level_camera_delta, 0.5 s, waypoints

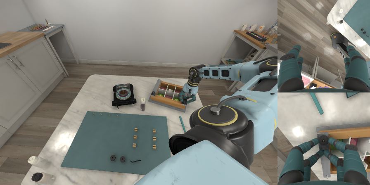R 314 561 487, 0 100 0, -89 0 45, 21, tips 17 -19 131, 19 19 131, -19 6 131, -19 -7 131. L -481 178 -109, 0 100 0, 85 0 53, 112, tips 19 66 131, 19 -66 131, -19 -66 131, -19 66 131. Base. Head -43 46. Camera 653, 0 71 70, 100 0 0

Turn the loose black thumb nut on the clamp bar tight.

R500500500500501500516t501493500i500507500m500519500r500482500 B500500500
